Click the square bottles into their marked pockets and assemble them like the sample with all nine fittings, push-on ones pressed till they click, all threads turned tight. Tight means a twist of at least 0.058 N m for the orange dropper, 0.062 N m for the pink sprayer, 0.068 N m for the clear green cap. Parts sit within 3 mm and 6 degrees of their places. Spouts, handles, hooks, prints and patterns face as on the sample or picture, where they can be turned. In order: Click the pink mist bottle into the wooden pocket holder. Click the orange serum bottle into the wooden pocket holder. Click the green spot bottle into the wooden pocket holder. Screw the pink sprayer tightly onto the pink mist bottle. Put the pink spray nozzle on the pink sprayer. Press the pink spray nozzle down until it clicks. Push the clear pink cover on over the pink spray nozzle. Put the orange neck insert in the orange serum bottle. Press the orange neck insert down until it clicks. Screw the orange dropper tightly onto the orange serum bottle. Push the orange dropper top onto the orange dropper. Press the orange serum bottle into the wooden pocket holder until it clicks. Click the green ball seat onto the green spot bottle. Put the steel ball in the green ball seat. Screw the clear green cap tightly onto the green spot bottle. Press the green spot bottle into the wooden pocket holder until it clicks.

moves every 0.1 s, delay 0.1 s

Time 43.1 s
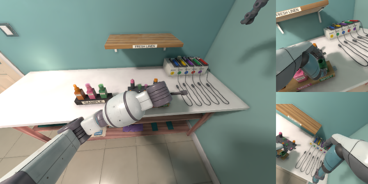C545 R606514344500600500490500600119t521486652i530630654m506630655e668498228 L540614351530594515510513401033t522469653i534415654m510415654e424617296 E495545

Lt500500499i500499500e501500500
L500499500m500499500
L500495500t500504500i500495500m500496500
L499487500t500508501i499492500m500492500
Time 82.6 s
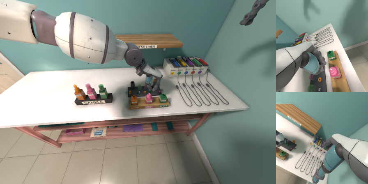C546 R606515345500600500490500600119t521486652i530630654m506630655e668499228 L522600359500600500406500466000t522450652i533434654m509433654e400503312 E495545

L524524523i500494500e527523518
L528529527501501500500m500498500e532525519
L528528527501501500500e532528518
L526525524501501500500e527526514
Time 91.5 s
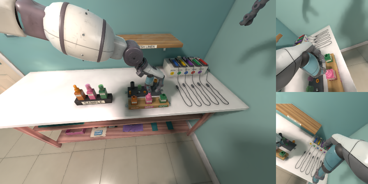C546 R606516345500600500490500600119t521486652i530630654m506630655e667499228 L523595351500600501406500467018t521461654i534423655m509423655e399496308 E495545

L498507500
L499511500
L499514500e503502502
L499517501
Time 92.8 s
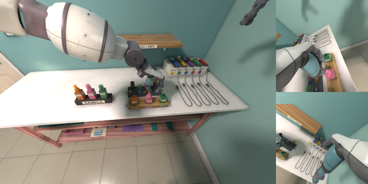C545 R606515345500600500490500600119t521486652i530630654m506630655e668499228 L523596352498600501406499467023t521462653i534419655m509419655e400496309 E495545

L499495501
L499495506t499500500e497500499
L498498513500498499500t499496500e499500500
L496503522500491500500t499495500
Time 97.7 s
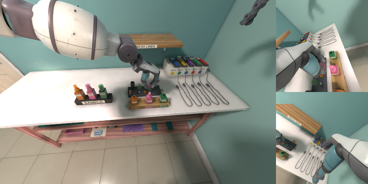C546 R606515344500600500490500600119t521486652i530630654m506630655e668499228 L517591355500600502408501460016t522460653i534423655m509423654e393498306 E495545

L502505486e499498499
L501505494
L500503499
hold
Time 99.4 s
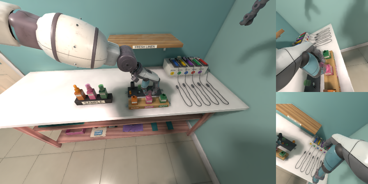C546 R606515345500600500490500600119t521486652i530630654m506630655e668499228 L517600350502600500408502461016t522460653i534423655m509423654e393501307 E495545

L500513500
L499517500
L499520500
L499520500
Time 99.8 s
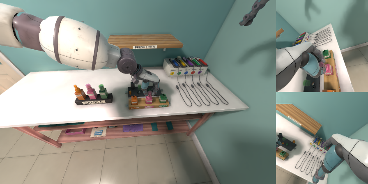C545 R606515345500600500490500600119t521486652i530630654m506630655e668499229 L518601350503600501408503461016t521460653i534424654m509424654e393502308 E495545

hold
hold
L500511500t501487496i499506498m499506498e503501502
L500505500t500499500i500500501m500500501e501498500
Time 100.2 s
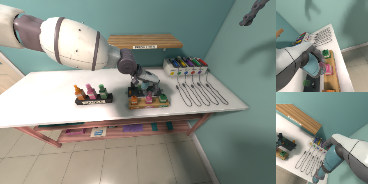C545 R606516345500600500490500600119t521486652i530630654m506630655e668499229 L518602351503600501408503461016t521461653i533424654m509424653e393503308 E495545

L500503500t500501500i500499500m500499500e501499500
L500502500
Li500499500m500499500
Lt500500499i500499500m500498500
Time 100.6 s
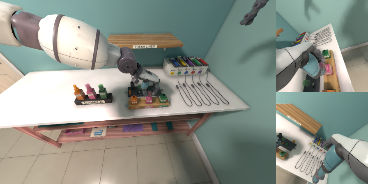C546 R606515344500600500490500600119t521486652i530630654m506630655e668499228 L518601350502600500408502461020t521463653i534423654m509423653e393501307 E495545

Lt500504500i500494500m500494500
L500501500500501500500t500509500i500490500m500489501
L501503500500506500500t501512500i500487500m500487501
L501505500500511500500t500511500i500490500m500490501
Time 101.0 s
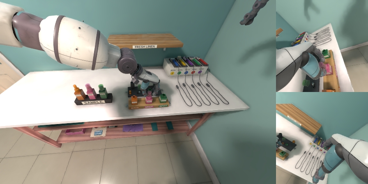C546 R606515344500600500490500600119t521486652i530630654m506630655e668499228 L518601350502600500407502462033t521469653i534415655m509415654e393502307 E495545

L500508500500514501500t500506500
L500508501500514501500e497525506
L501508501500515501500e498525506
L501508500500514501500e500524506
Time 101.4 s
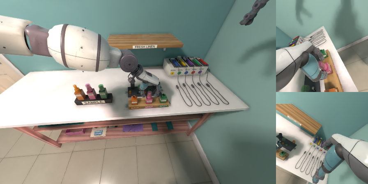C546 R606515345500600500490500600119t521486652i530630654m506630655e668499228 L518604350501600500402501481049t521477653i534408654m509407655e392511309 E495545

L501512499500509501500e501519505
L500514500e501511503
L500514500e501506502
L500512500e501506502
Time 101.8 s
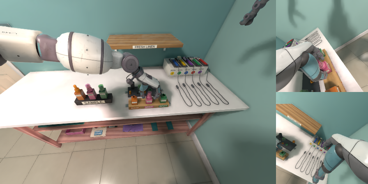C546 R606515345500600500490500600119t521486652i530630654m506630655e668499228 L518609350500600501400500491049t521477653i534408654m509407655e392518311 E495545

L500506500e501503501
L500504500e499502500
hold
hold
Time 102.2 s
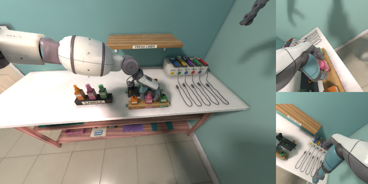C546 R606515345500600500490500600119t521486652i530630654m506630655e668499228 L518612350500600501400500491049t521477653i534408654m509407655e392520312 E495545

hold
Lt500498500i500501500m500502500
Lt500494500i500505500m500505500
Lm500505500
Li500505500m500505500
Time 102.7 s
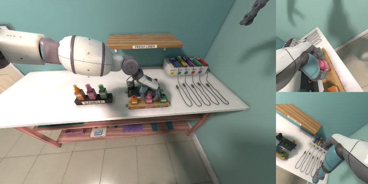C546 R606515345500600500490500600119t521486652i530630654m506630655e668499228 L518612350500600501400500491043t521474653i534410654m509411655e392520312 E495545

Lt500496500i500505500m500505500
Li500505500m500505500
Lt500501500i500501500m500501500
Lt501489498i499505499m500506498
Lt502476493i498511497m499511495
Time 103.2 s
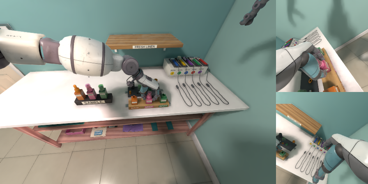C546 R606515345500600500490500600119t521486652i530630654m506630655e668499228 L518612350500600501400500491034t521470653i534415655m509415655e392520312 E495545

Lt504466489i498516495m499516493
hold
L500499500t504467489i498517495m499517494
L500497500
L500496500
L500496500
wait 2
L500499500t501483496i499509498m500509497
L500503500t500501500i500501500m500501500
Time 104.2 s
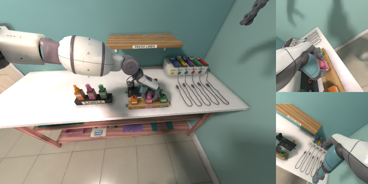C546 R606515345500600500490500600119t521486652i530630654m506630655e668499228 L518612350500600500400500491032t521468653i533416654m508416654e392520312 E495545

Li500499500m500499500
L500501500500500500500
Lt500499500i500499500m500499500
L500500500t500500499i500499500m500499500
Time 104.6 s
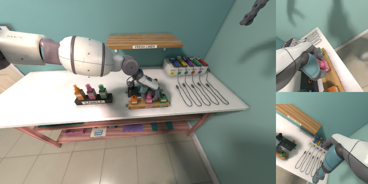C546 R606515345500600500490500600119t521486652i530630654m506630655e668499228 L518612350500600501400500491036t521471653i533414654m509414655e392521312 E495545

L500494502t500504500i500495500m500495500
L500488504500499500500t500508500i500491500m500492500e499492498
L500485509500491500500i500493500m500494500e502479497
L499488514500482500500t500503500i500498500e507466496
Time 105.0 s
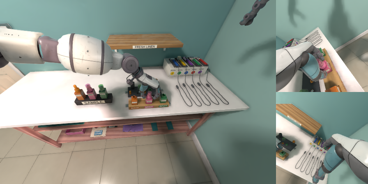C546 R606516345500600500490500600119t521486652i530630654m506630655e668499228 L518609351500600501401500490047t521476653i533408655m509408655e392520311 E495545

L499492518500476500500e513458496
L499495521500473500500e519455496
L499497523500472500500e516469498
L497502524501472500500e506497502
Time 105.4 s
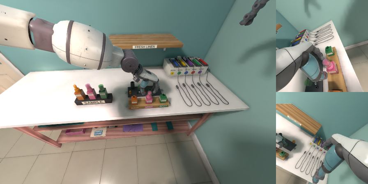C546 R606515345500600500490500600119t521486652i530630654m506630655e668499228 L517605359500600500410500457050t521477653i533407654m509407655e397504310 E495545

L496506524501472500500e498521506
L494511525501470500500e498528508
L494515524501467500500e505527510
L494518521501466500500e511523511
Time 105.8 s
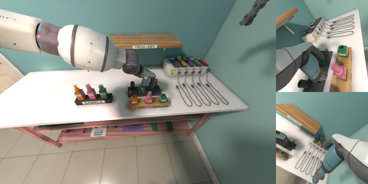C546 R606515345500600500490500600119t521486652i530630654m506630655e668499228 L516609368500600500434500425050t521477653i533407654m509407655e398508312 E495545

L495519517501466501500e515521512
L496517512501470501500e515518511
L497515507501475501500e517513510
L498512503501481501500e514510508
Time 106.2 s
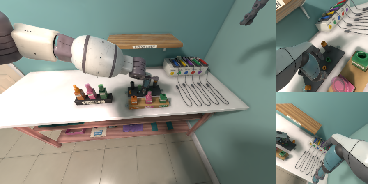C546 R606516345500600500490500600119t521486652i530630654m506630655e667499228 L513615374501600500473500404050t521477653i533407654m509407655e402516316 E495545

L498509501501487501500e509507505
L499505501501493500500e506504503
L499504500
hold
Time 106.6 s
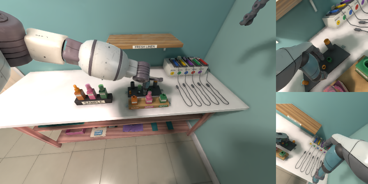C546 R606515345500600500490500600119t521486652i530630654m506630655e668499228 L513618375501600500489501401050t521477653i533407654m509407655e406519318 E495545

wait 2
Lt500498501i501502500m500502500
Lt500494501i501505500m500506500
Lt500491500i500508500m500509500
Lt500489500i500510500m500511500
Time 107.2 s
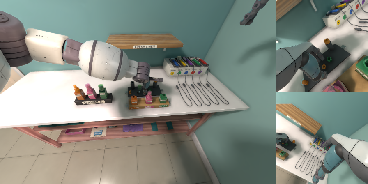C546 R606515345500600500490500600119t521486652i530630654m506630655e668499228 L513619375500600501489501401046t521475654i534409654m509409655e407519318 E495545

Lt501495499i500502500m500502499
Lt501485496i499507498m500507497
Lt500499500i500502500m500503500
Lt500502501i500501501m500500501
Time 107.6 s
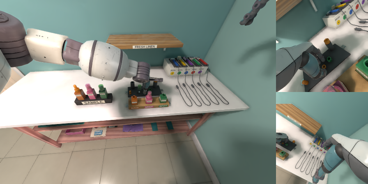C546 R606515345500600500490500600119t521486652i530630654m506630655e668499228 L513619375500600501489501401027t522464652i534417654m509417654e407519318 E495545

Lt501494499i500504500m500503500
Lt500502500i500501500m500501500
L500501500t500495499i500504499m500503499
L500504501t501488497i499507498m500507498
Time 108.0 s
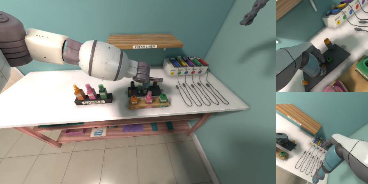C546 R606515345500600500490500600119t521486652i530630654m506630655e668499228 L513619375500600501489501401018t522459652i533421654m509421654e407519318 E495545

L499508501t499502501i500499500m500499500
L499511501m500497501
L500511500
L500508500
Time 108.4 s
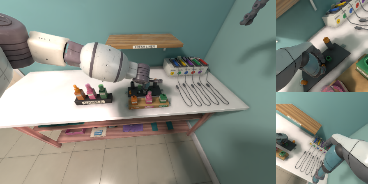C546 R606515345500600500490500600119t521486652i530630654m506630655e668499228 L513621375500600501489501401017t521459652i533422654m509422653e407521319 E495545

L500504500
hold
Lt500502500
hold
